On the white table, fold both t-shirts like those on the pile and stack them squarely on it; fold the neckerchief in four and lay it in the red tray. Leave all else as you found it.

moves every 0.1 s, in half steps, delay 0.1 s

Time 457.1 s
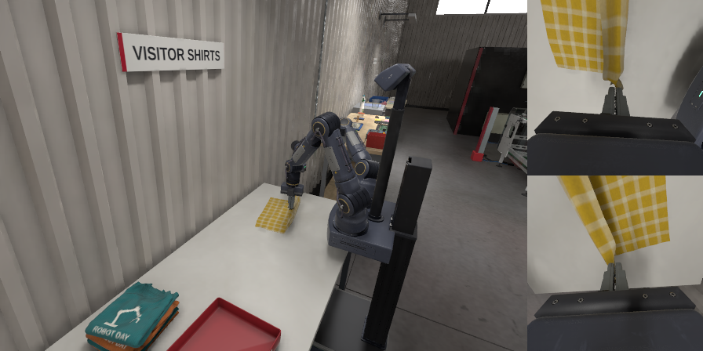C523 R561685659502600499412502547002e631594677 L547685574500600500596499471001e569563533

R528500490502494508500 L526522491503500507500
R526502491502494508500 L524520492
R520500492 L519516493501500503500
R514500493501498503500 L512512493501500503500
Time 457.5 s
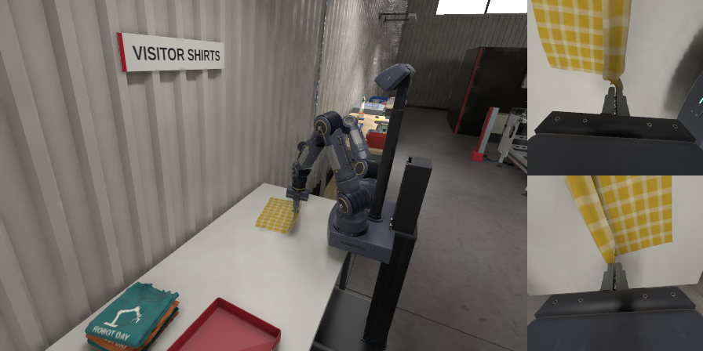C523 R567686658496600501410496543002e637592676 L552689572497600501596503472001e571563536

L505506496
hold
R502498497
hold
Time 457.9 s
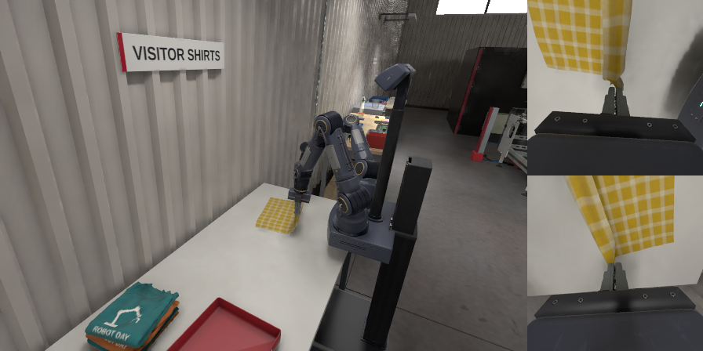C523 R568686657496600501409496542002e638591676 L553690572496600501596504472001e571563537

hold
R501498498502500501500
hold
hold
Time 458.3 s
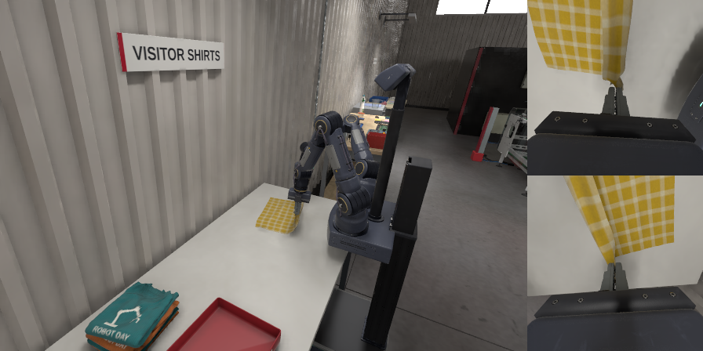C523 R568685657495600501409495542002e638591676 L553690572496600501596504472001e571563537

hold
R497500501499500497500 L497500501
R494500501 L492500502499500497500
R491500503499502494500 L485500504499500494500
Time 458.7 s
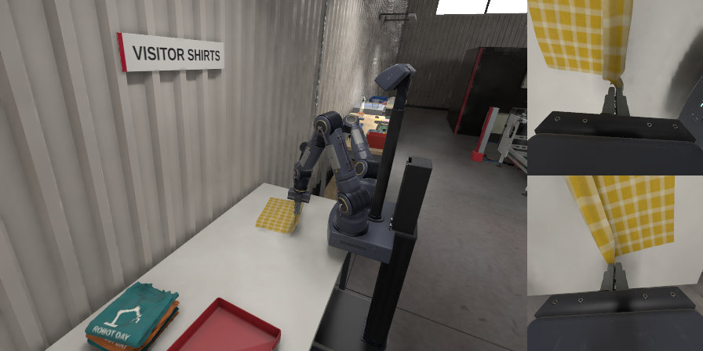C523 R568686657497600501409497542002e637592676 L552691573496600501596504471001e570564537

R488498507498504492500 L481500507499500494500
R484500509498506492500 L477500509498500492500
R482502509498506489500 L473500508498500492500
R480504508498506489500 L470500509498500489500
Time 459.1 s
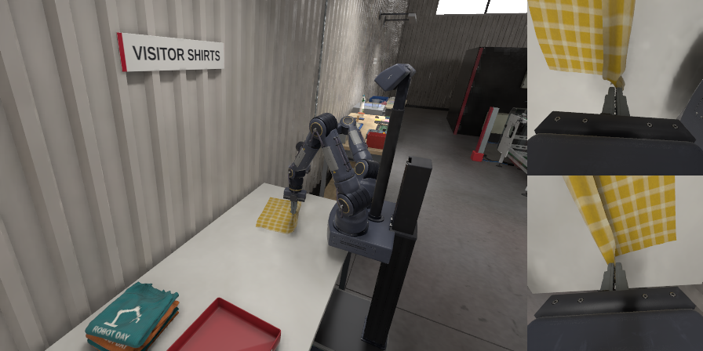C523 R564686660505600499411505546002e631595677 L546691575503600499596497472001e565566537

R479504510498506489500 L469502511498500489500
R479506510498508489500 L471504512498500489500
R478508507499510490500 L472506510497502491500
R478514507499510490500 L473510508498500489500
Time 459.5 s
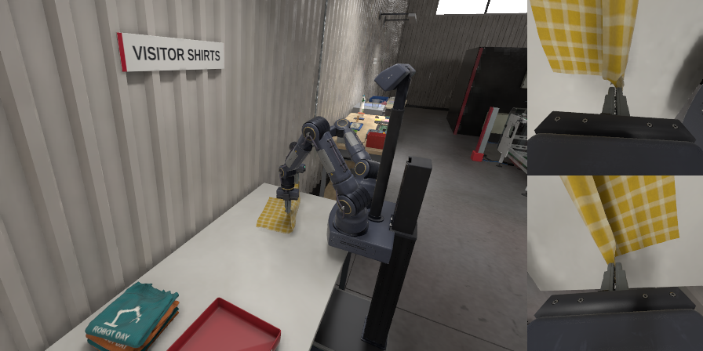C523 R559688662512599497415512551002e624600677 L540692577510599497595489471001e558571538

R477516509499510490500 L473514508498500489500
R476518508499508490500 L473516508496500488500
R477518506499508490500 L473518508496500488500
R475518505498510489500 L473520508498500489500
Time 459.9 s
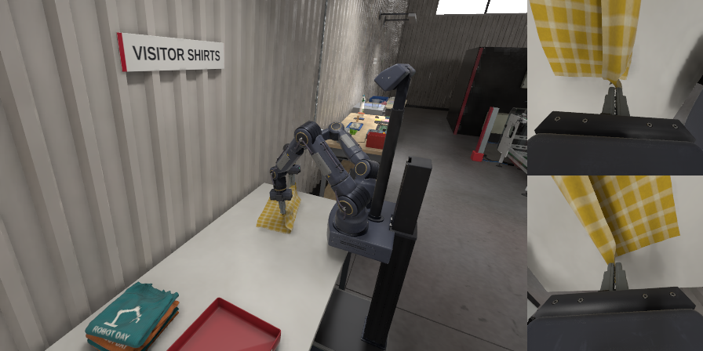C523 R554692664519598495419519556002e615605677 L534695580519598494594480472001e550578540

R474518507499510487500 L474520507498500489500
R474520507501508488500e457542493 L476518508497500491500
R474522507501508488500 L476518508497500491500
R474522507499510490500 L476520508498500489500
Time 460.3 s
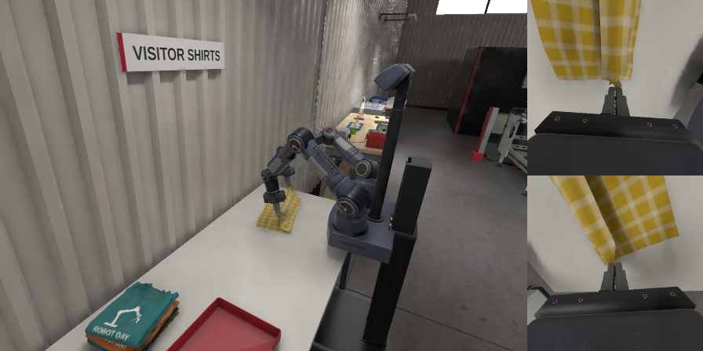C523 R548696665527596492425526561002e606614675 L528700582527596492592472472001e544585543

R474522507501510488500 L475520505498500489500
R474522507502508489500 L475522505495500489500
R475522505501508491500 L478520504497500491500
R477520506500506493500 L483518503498500492500
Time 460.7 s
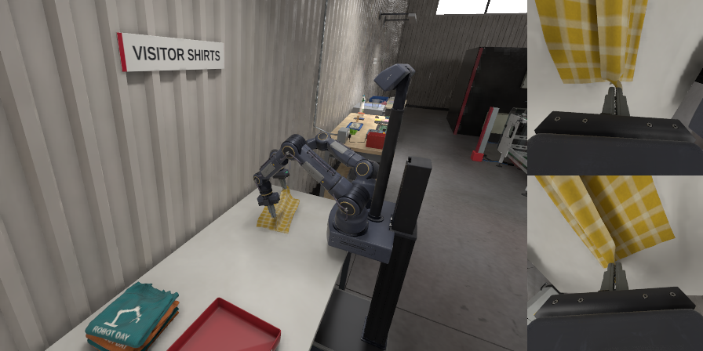C523 R542701667534593490432532566002e597621671 L523704583534593489589464473001e538594546

R481516504500506493500 L486514503498500492500
R486512503502504494500 L489512502
R492508502501502496500 L492508502499500497500
R497504501
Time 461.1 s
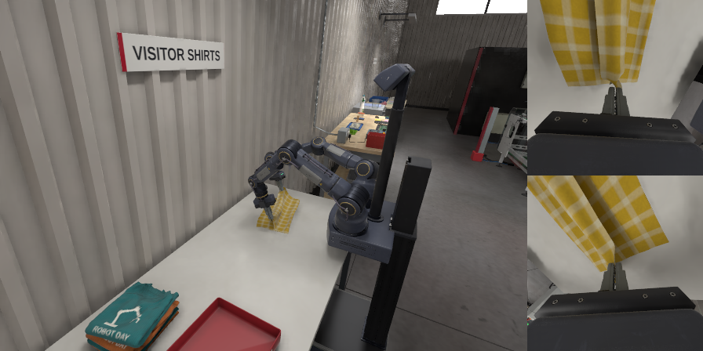C523 R539705668538592489435535568002e591627667 L520707584538592488588460473001e536599547

hold
R501498498500502500500
hold
hold
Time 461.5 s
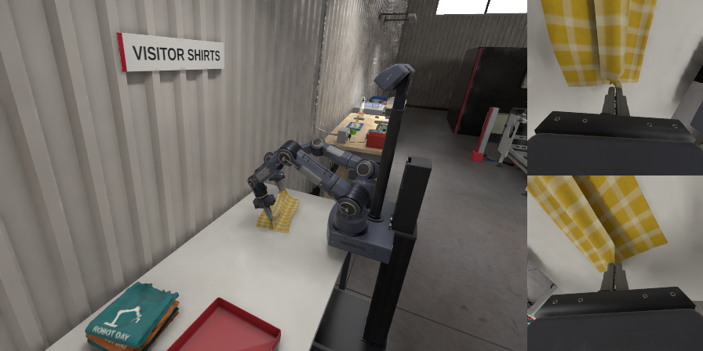C523 R539705668539592489436535568002e591627667 L520707584538592489588460473001e536599548

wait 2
R506494499 L503498499
R508488498499498502500 L504494498
R511480498501498503500 L507490497
R512476496501498503500 L509488497501500503500
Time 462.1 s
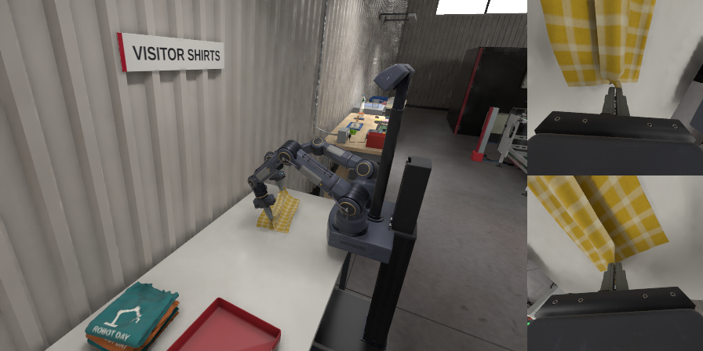C523 R540703668538592489435535568002e592625668 L520706584538592489588460473001e536599547

R513470494499496504500 L512486496501500506500
R516466494499496504500 L514486497
R518464495499496504500 L512484496502500504500
R516464494498496503500 L512486496502500504500e512482501
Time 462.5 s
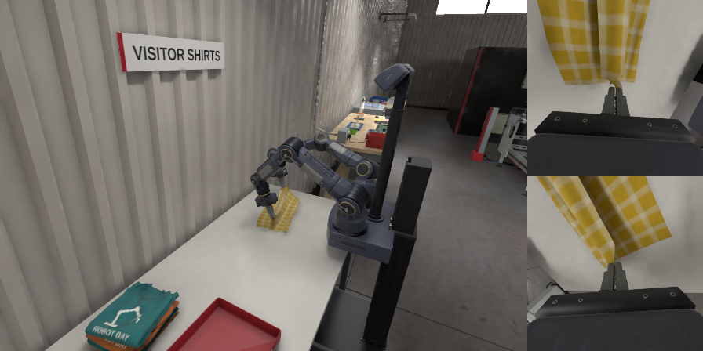C523 R543696667535593490432533566002e597618671 L523704583535593489589463473001e538594546

R514464493498496503500 L509486497
R513464494499496504500 L510488499501500503500
R513462494499496504500e522478507 L509490497499500504500
R514458493499496504500e520478506 L509490497501500506500
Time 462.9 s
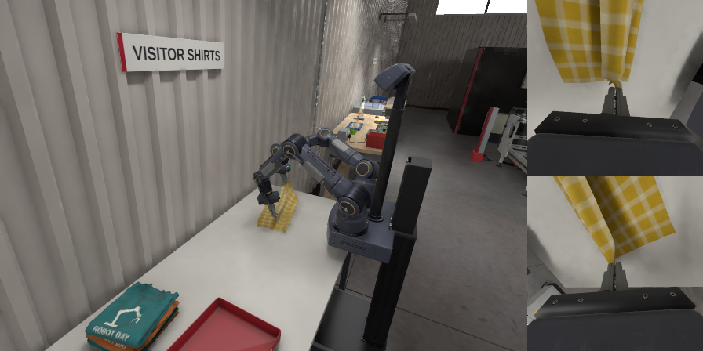C523 R545689666532594490429531563002e602612672 L525701583533594490590466473001e541590546

R513458492501496503500e518478502 L508490498
R512462493501498503500 L507490500501500503500
R506474494
R502486497
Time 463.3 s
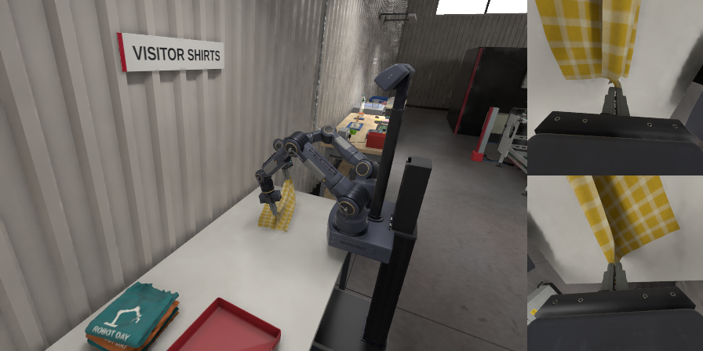C523 R547681665530595491427529562002e606607673 L526700583531595490591468473001e542588545

R492500502 L500502500
R482510505499502497500 L496506499499500497500
R474520507501504496500 L492510502501500496500
R468524508502506494500 L489512502501500496500
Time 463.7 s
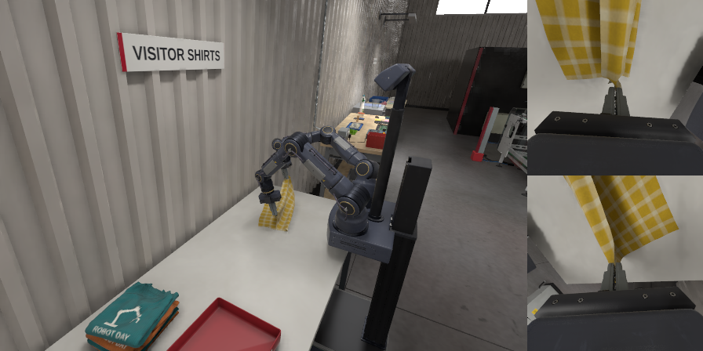C523 R544683666532594490429531563002e602611671 L525701584532594490590466473001e541590546

R467526509502506497500 L489512502498500496500
R470526509502504497500 L489512502498500496500
R473526508502504497500 L489512502
R477526506502504497500 L489512502499500497500
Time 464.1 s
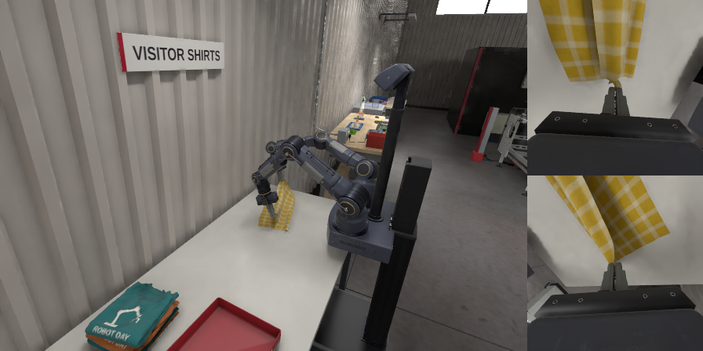C523 R537689669535593490432533566002e593618667 L522704585535593489589464473001e539594548

R481526507501506496500 L489514502501500496500
R481526507501506496500 L489514502501500496500
R482526505502504497500 L489512502499500497500
R483526503502504497500 L489512502498500496500
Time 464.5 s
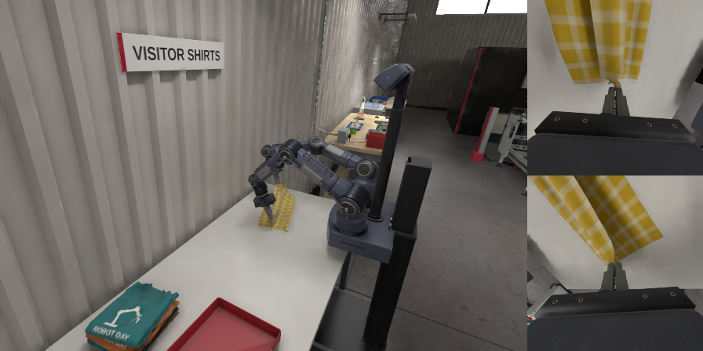C523 R532695670537592489436534569002e586626662 L519707585537592489588461473001e536599549

R488524504 L489512502
R491520503501504498500 L492510502499500497500
R494514501501502498500 L494508501
R497510501501502498500 L496506499
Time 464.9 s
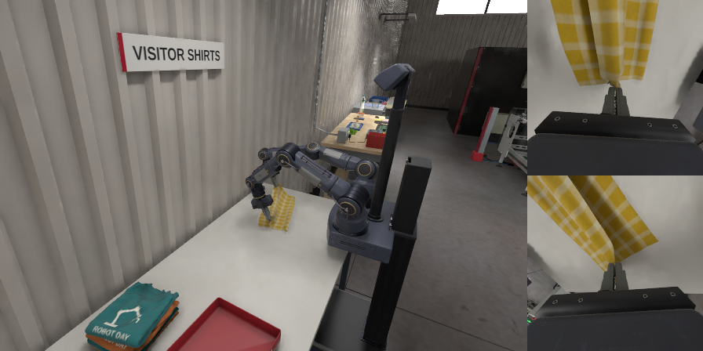C523 R529700671539591488438535570002e582632658 L517709586539591488587459474001e534603550

R500506500
hold
L503498499
hold
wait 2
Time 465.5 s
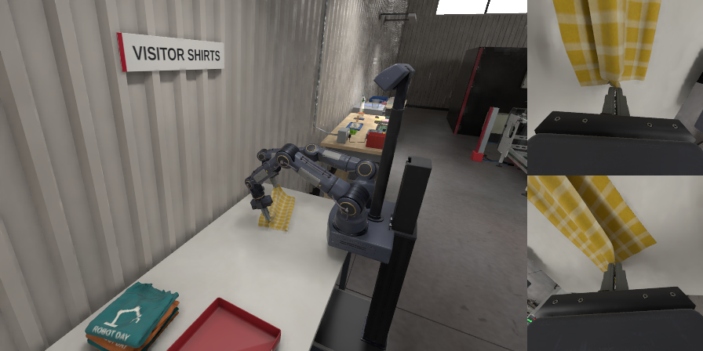C523 R529701672539591488439535571002e581633657 L517710586539591488587459474001e534604550

hold
R501502498 L500500500
R499506502501500503500 L496504502
R495514504503502507500 L492508504498500499500
R491518506503502509500 L491510506
R490522508503502509500 L491512506
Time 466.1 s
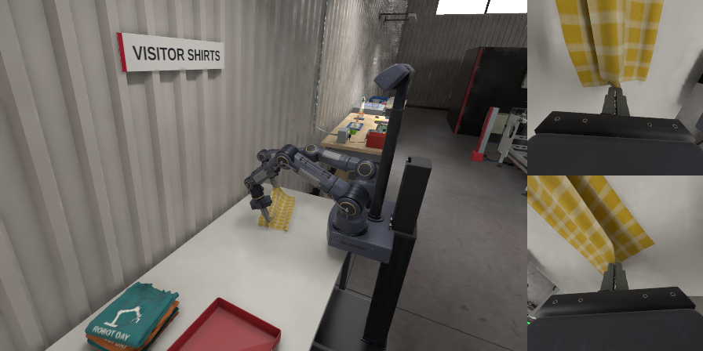C523 R528703672536593489438533571002e581634657 L515711587540591488587458474001e534607552

R490524508503502509500 L491512506501500498500
R490526508505504511500 L491512506
R488524507505504511500 L491512506
R491522506505502511500 L493512507498498499500
